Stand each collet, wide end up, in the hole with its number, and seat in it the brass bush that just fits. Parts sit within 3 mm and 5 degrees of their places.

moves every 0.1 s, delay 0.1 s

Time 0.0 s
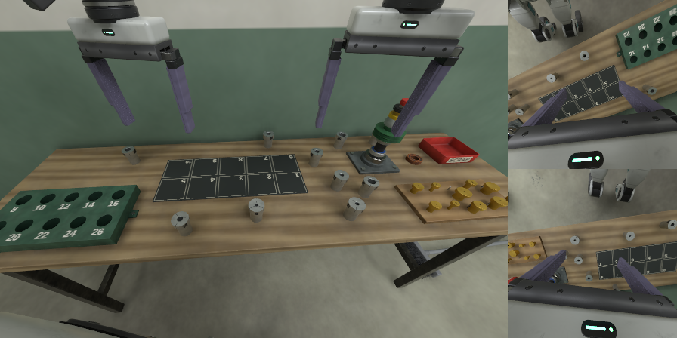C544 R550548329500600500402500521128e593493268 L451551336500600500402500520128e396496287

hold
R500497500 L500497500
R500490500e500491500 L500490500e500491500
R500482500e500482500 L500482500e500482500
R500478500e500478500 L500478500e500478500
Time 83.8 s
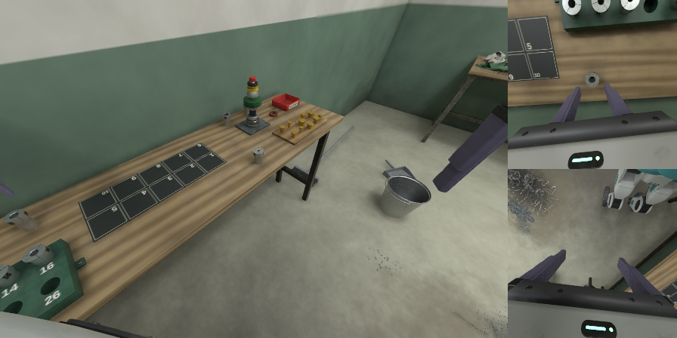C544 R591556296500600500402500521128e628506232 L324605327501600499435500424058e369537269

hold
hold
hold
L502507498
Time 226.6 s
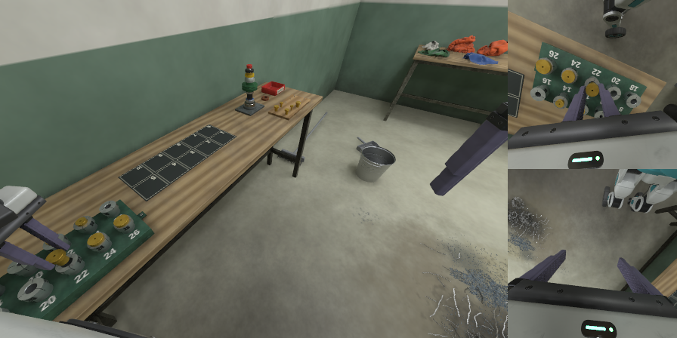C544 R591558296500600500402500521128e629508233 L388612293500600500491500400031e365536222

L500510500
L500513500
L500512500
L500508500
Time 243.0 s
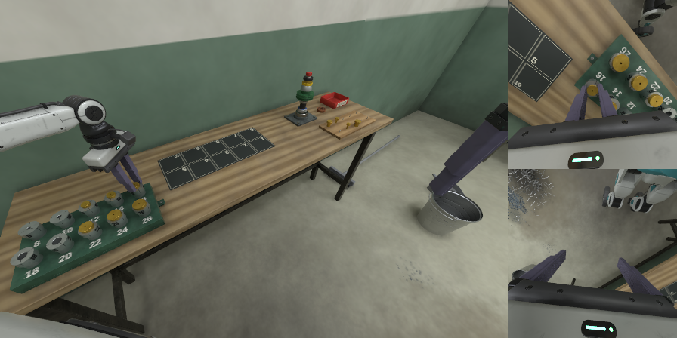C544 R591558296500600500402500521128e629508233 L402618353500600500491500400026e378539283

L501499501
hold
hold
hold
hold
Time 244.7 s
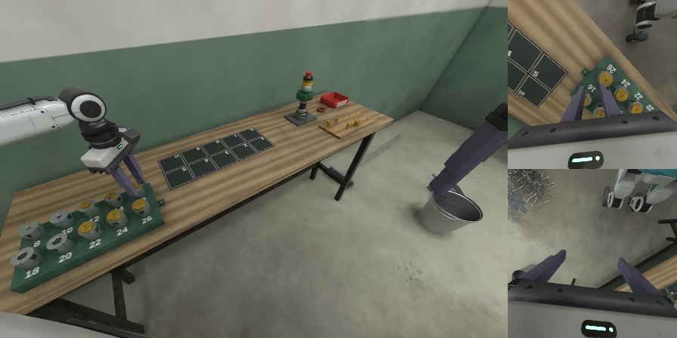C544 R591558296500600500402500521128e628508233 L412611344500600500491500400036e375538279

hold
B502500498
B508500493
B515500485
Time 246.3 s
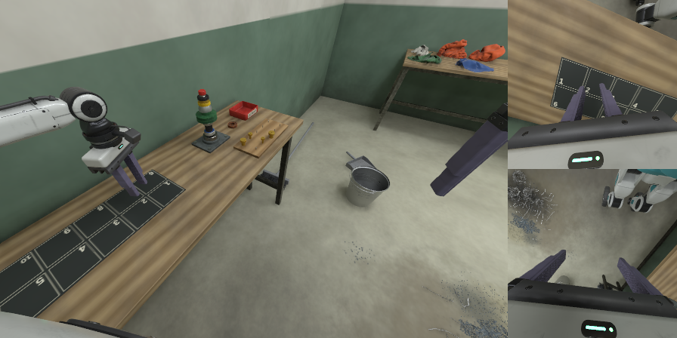C544 R591558295500600500402500521128e628508232 L413611344500600500491500400036e373538272

B567496434
B566496436
B563496439
B559496443
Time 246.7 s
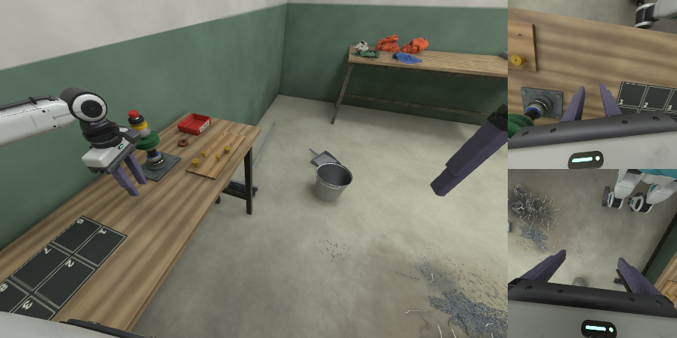C544 R591558295500600500402500521128e629508232 L413611343500600500491500400036e375538279

B554497448
B549498453
B544499458
B537499464
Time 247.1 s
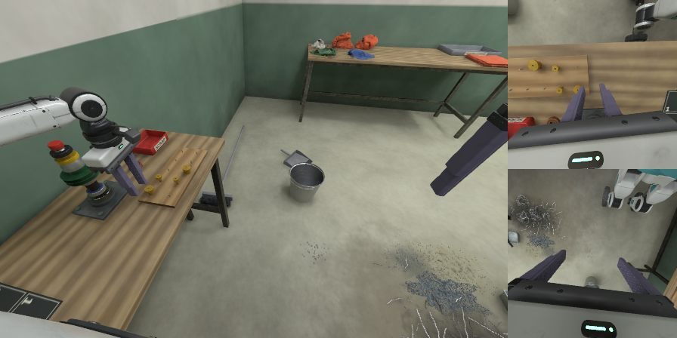C544 R591558295500600500402500521128e629508232 L413611343500600500491500400036e375538279

B530499471
L499499499 B522499478
B515500485
R499499500 L498500499 B507500493
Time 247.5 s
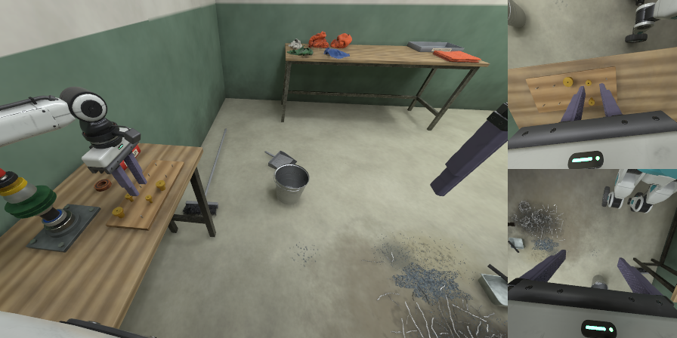C544 R591558295500600500402500521128e628508232 L412611343500600500491500400036e375538279

hold
hold
hold
R500501501
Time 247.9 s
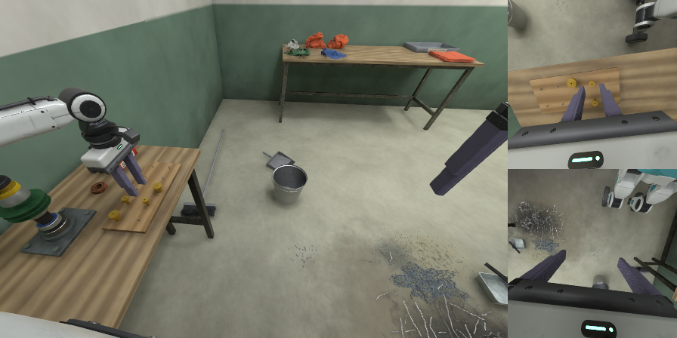C544 R591558296500600500402500521128e628508233 L412611344500600500491500400036e375538279

hold
hold
L501500507500499500503
L502500516
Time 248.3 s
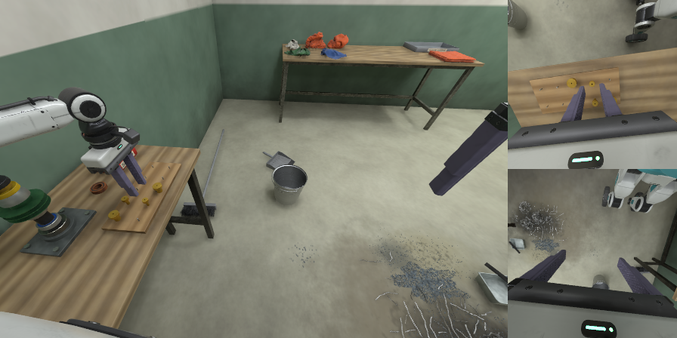C544 R591558296500600500402500521128e629508233 L412611345500600500492500400036e375538280

L502501525500499500500
L502503530500498500500
L502508527
L501511520501499500500
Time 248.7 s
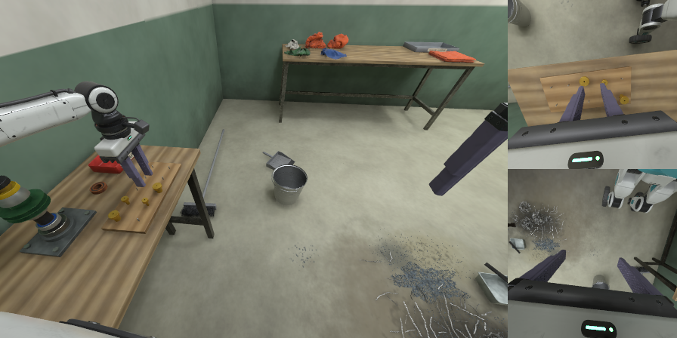C544 R591558296500600500402500521128e628508233 L413612356500600499494499400039e382539289

L500512511
L500511504
L500507501
L500502500
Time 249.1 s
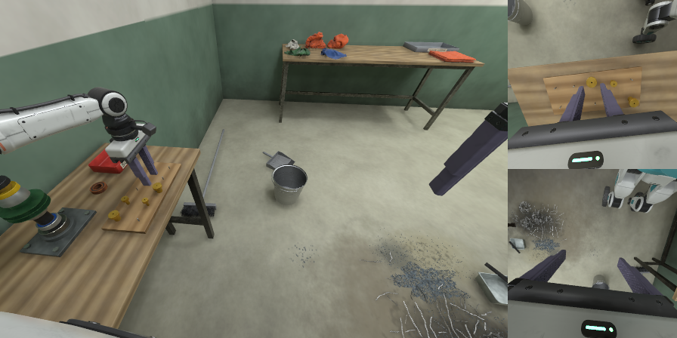C544 R591558296500600500402500521128e628508233 L413617359500600500494500400039e384541291

hold
hold
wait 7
L503507501
L505513501
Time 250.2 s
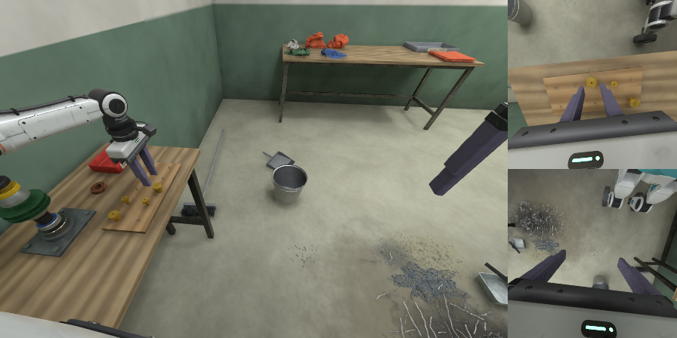C544 R591558296500600500402500521128e628508233 L414618359500600500495500400039e384541291

L505516501
L503517500
L501515500
L500512500
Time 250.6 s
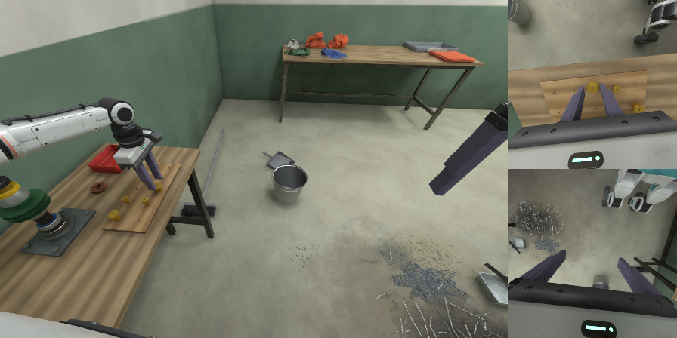C544 R591558296500600500402500521128e628508233 L415624360500600500495500400039e386543292

L500507500
hold
hold
L499500500500500500461
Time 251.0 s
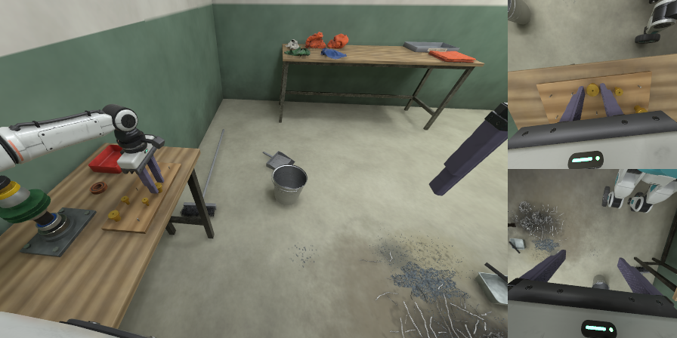C544 R591558296500600500402500521128e628508233 L415627360500600500494500400039e386544292

hold
L500500500
hold
hold
hold
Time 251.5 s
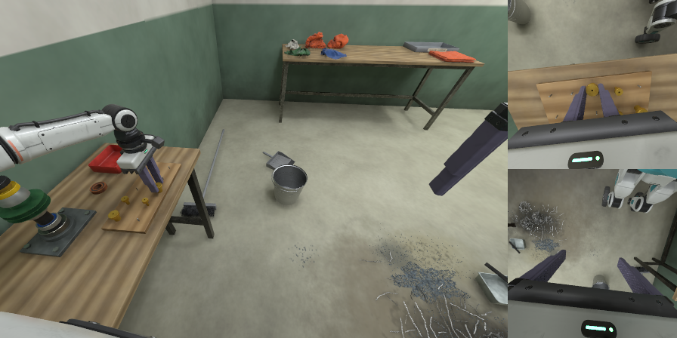C544 R591558296500600500402500521128e628508233 L415627360500600500495500400030e386544292

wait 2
L500489500e500492502
L500476500e498487500
L498463497e494489495
L494456492e491489492
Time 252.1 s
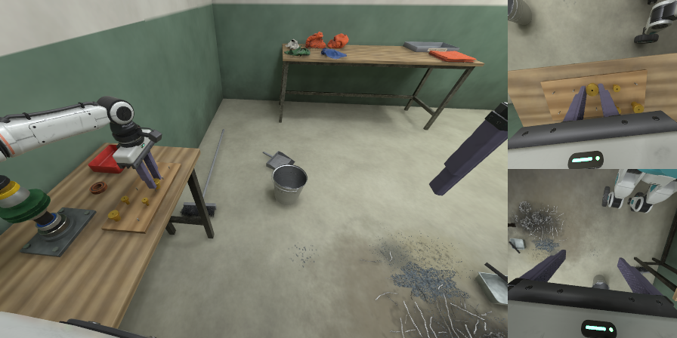C544 R591558296500600500402500521128e628508233 L415617359500600500494500400030e384540291

L484462481e482487481
L476475469
L470488462
L467495459499500500500
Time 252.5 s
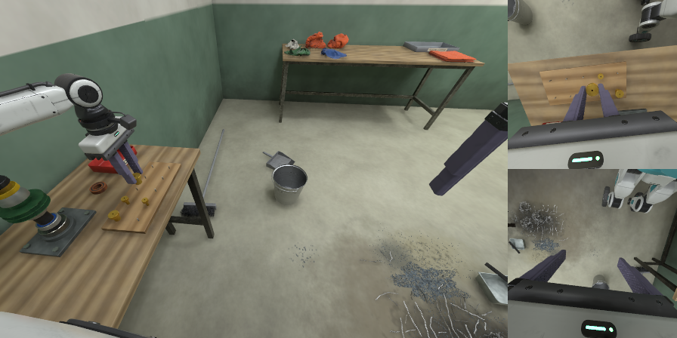C544 R591558296500600500402500521128e628508233 L405605347500600501494501400030e374536278

L466499458
L466500458
L466500457
L466500457
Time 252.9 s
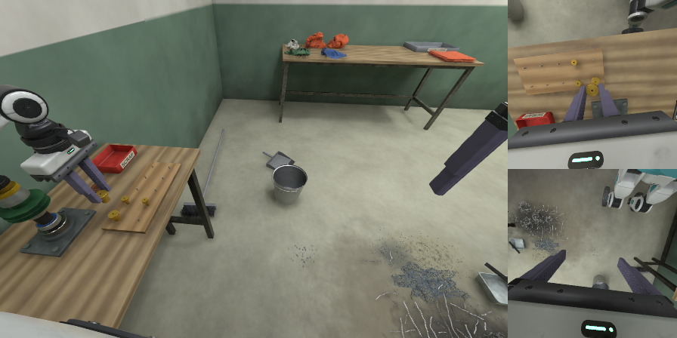C544 R591558296500600500402500521128e628508233 L390605328500600501494501400030e365536256

L467500458
L467500458e495500453
L466500458e498501454
L466499458e502501455
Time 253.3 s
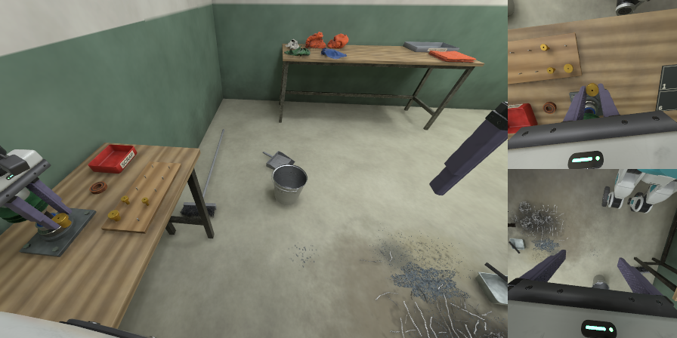C544 R591558296500600500402500521128e628508233 L375605309500600500494500400030e363536234

L467499458e505500456
L467500458e507500458
L467500459e509500462
L469500462e510500467
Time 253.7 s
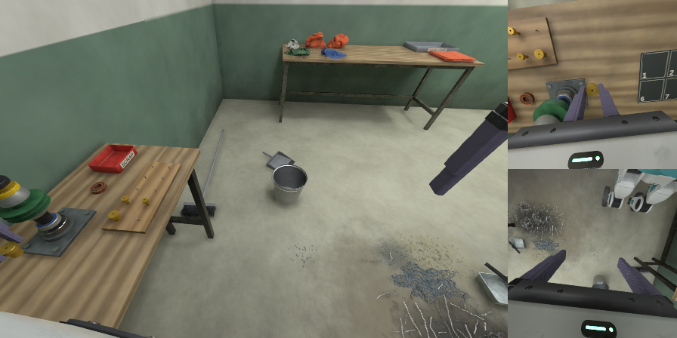C544 R591558296500600500402500521128e628508233 L360605290500600500494500400030e366536215

L477499471
L485499482
L493499491
L498500497
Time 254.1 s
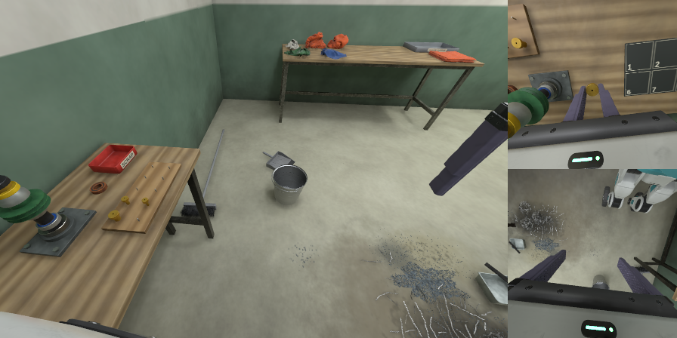C544 R591558296500600500402500521128e629508233 L353605281500600500495500400030e369536208

L500500500
hold
B499500501
B495500506
B488500514
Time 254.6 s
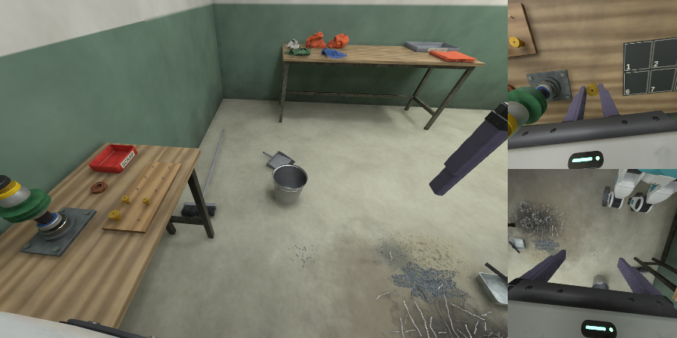C544 R591558296500600500402500521128e629508232 L352605281500600500494500400030e369536209

B479500525
R499499499 B470499536
L499499498 B461498545
B455498553
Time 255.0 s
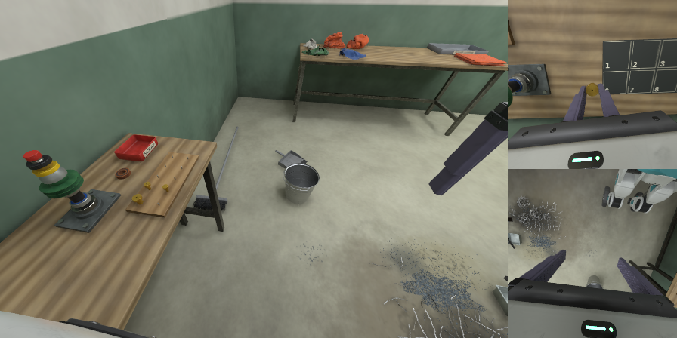C544 R591558296500600500402500520128e628508233 L352605281500600500494500400030e369536207

L500499498 B449497560
R499500500 B444497566
L500500499 B440496571
B437496574
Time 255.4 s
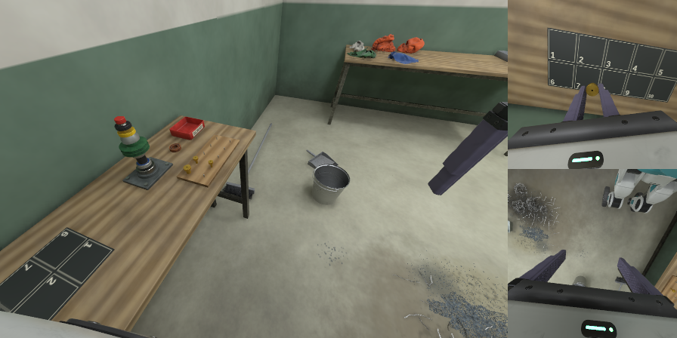C544 R591558296500600500402500521128e630508233 L352605280500600500494500400030e370536215

L500499499 B436495576
B436495577
R501500500 B436495577
B438496574
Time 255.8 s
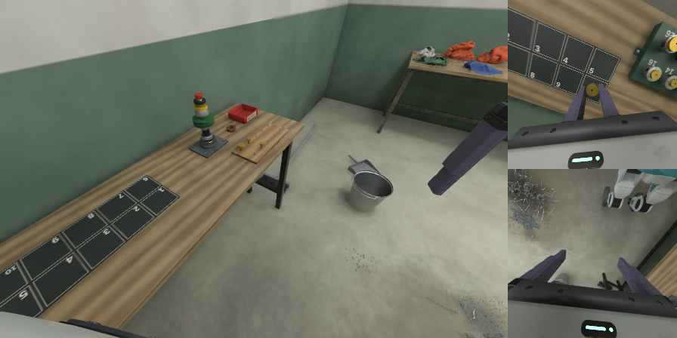C544 R591558296500600500402500521128e628508233 L352605280500600500494500400030e369536207

B441496570
B445496565
L501499501 B450497559
B457498551
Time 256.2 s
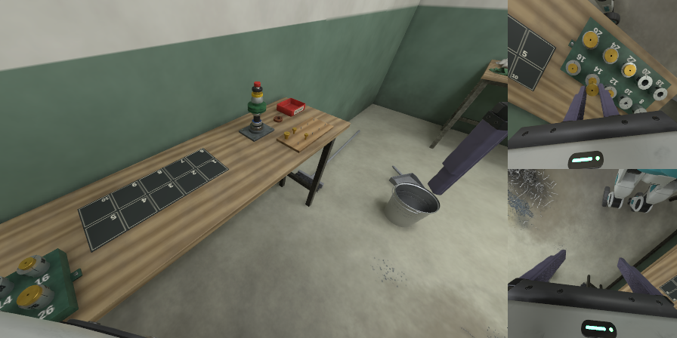C544 R591558296500600500402500521128e628508234 L352605280500600500494500400030e369536208

B465499543
R501501501 L501500502499500501500 B472499534
B480499524
R501500500 B489500513
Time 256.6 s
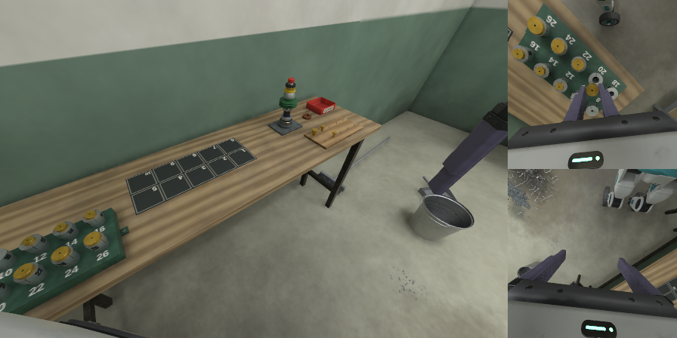C544 R591558296500600500402500521128e629508234 L352605281500600500495500400030e369536209

R502501500 L501499502
R501501501
hold
hold
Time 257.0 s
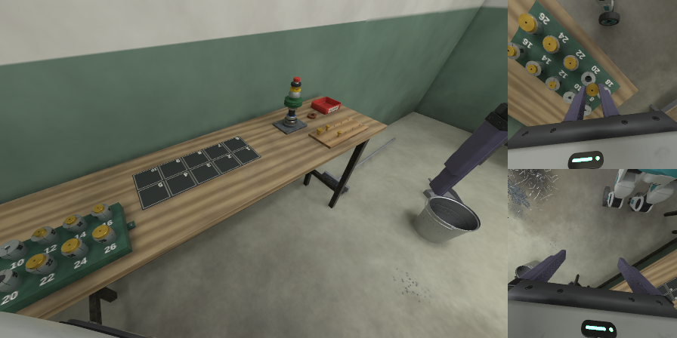C544 R591558296500600500402500521128e628508233 L352605281499600499494499400030e369536208

hold
hold
hold
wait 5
L505504503
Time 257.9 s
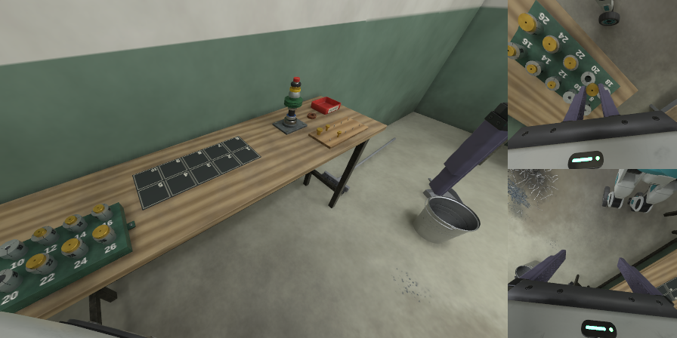C544 R591558296500600500402500521128e628508233 L352605281499600500495500400030e369536208

L509508506
L509509507
L506509504
L503509502
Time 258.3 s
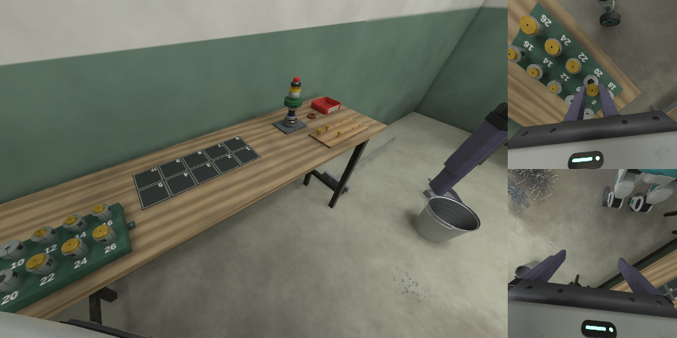C544 R591558296500600500402500521128e628508233 L356609283499600499495499400030e368536210

L501509501
L500508500
L500508500
L500511499
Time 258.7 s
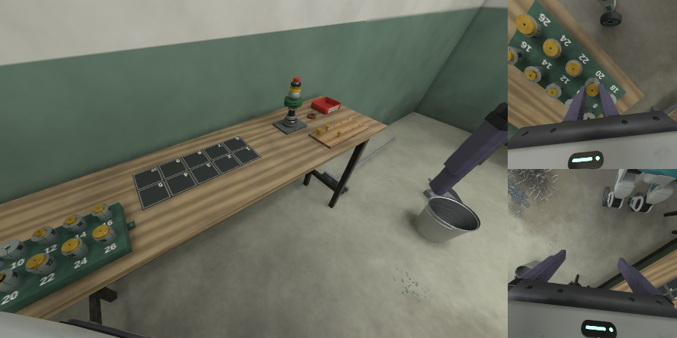C544 R591558296500600500402500521128e628508233 L356613284499600500495500400030e368536210

L500513500
L500511500
L500508500
hold
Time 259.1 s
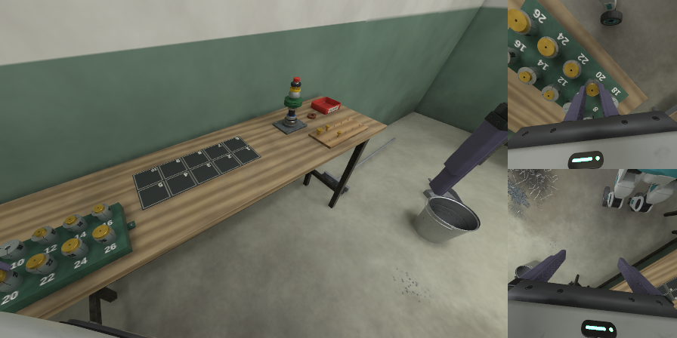C544 R591558296500600500402500521128e629508233 L356618284499600500495499400030e368536211

hold
hold
L500500500500500500510
hold
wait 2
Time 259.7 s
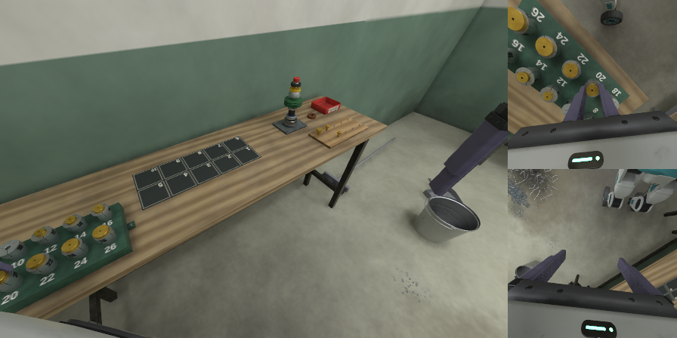C544 R591558296500600500402500521128e628508233 L356618284499600500494499400034e368536211

hold
hold
L500496500
L501489500e501502498
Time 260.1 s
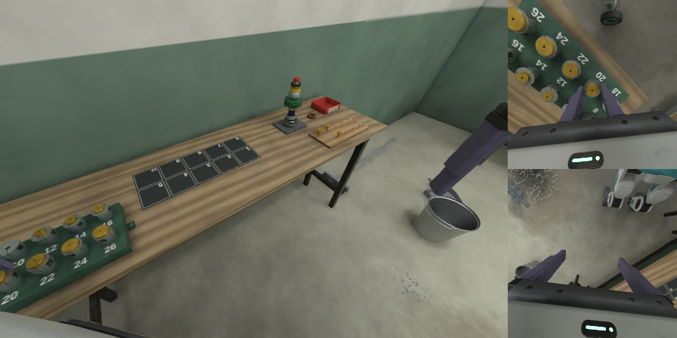C544 R591558296500600500402500521128e628508233 L356618284499600500494500400040e368536211

L506486506e499503502
L513488517
L521492528
L527497536
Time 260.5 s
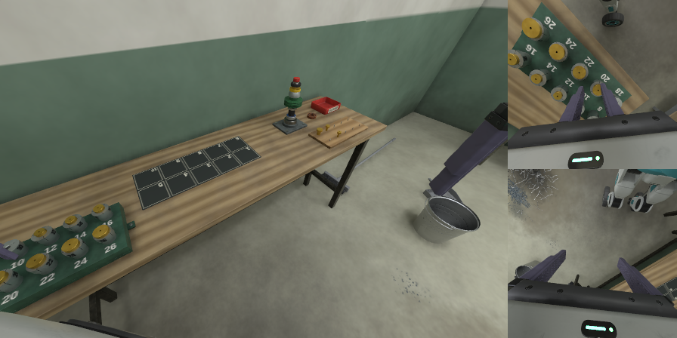C544 R591558296500600500402500521128e628508233 L363612293499600500495500400040e366536216

L531499540
L532500540
L532500540
L532500541
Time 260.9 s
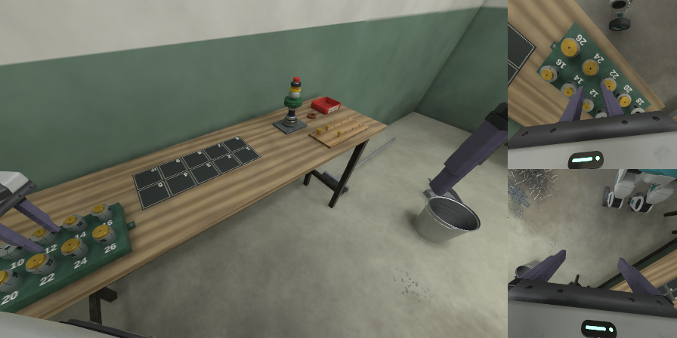C544 R591558296500600500402500521128e628508233 L377612311499600499495499400040e363536236

L532500541
L532500541
L532500541
L531500541
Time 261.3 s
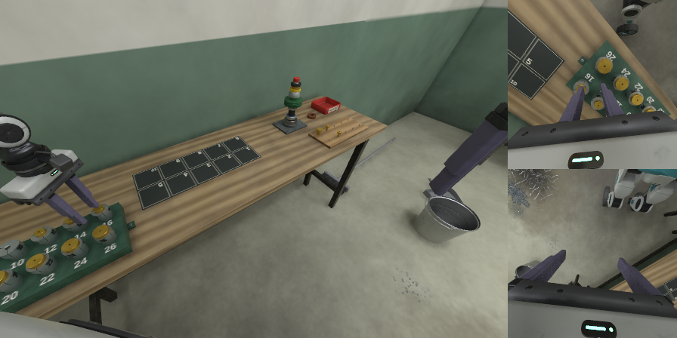C544 R591558296500600500402500521128e628508233 L390612327499600499495499400040e366537257

L531500541
Re500500500 L532500540501500499500e518498543
L531500539
L529499539
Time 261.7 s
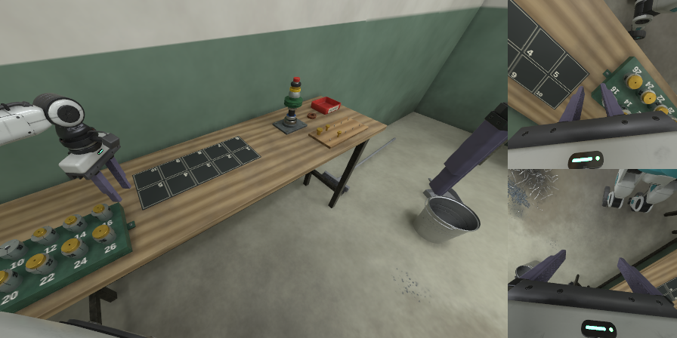C544 R591558296500600500402500521128e628508233 L404612345500600499495499400040e374537277

L525501531
L518500523
L510500513
L503500505
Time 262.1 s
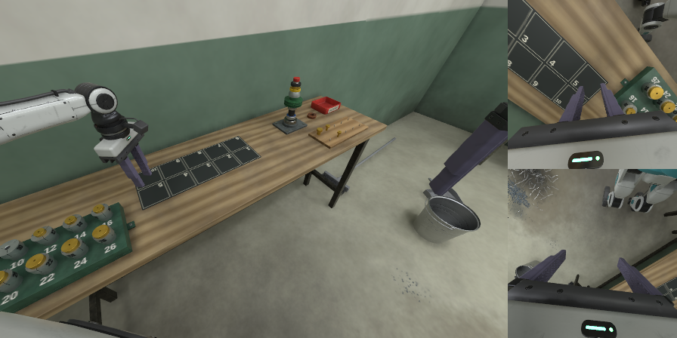C544 R591558296500600500402500521128e628508233 L412612355500600499495499400040e381537288

L500500501
hold
hold
B502500497
B508500490
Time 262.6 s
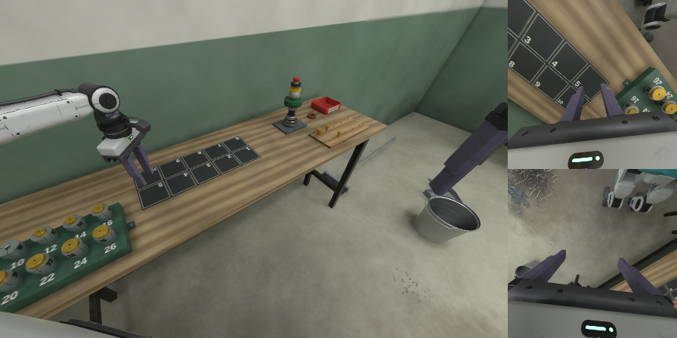C544 R591558296500600500402500521128e629508233 L412612356500600500495500400040e382537288

B516500480
R501501501 B525499469
L502501501 B533499459
L502500501 B539498450
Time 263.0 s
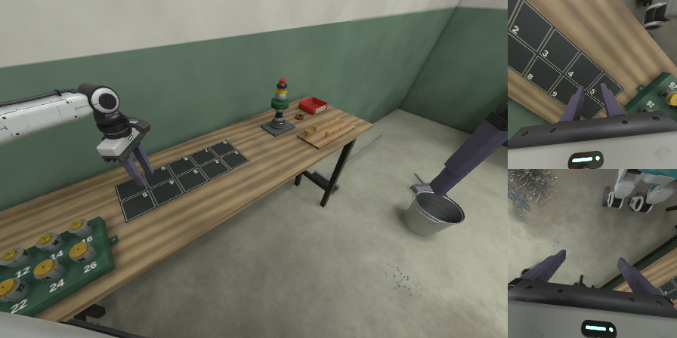C544 R591558296500600500402500521128e628508233 L413612356500600500495500400040e380537284

B545498443
R501500500 L501500501 B551497436
B555496431
R501501500 B557496427
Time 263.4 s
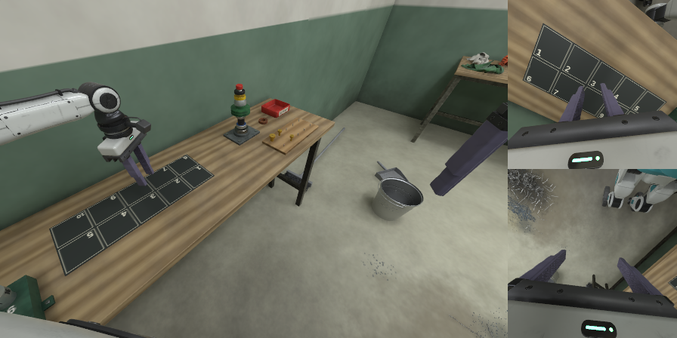C544 R591558295500600500402500521128e628508233 L413612356500600500495500400040e379537282

B559496424
R501500499 B560496423
B560496423
B558496426
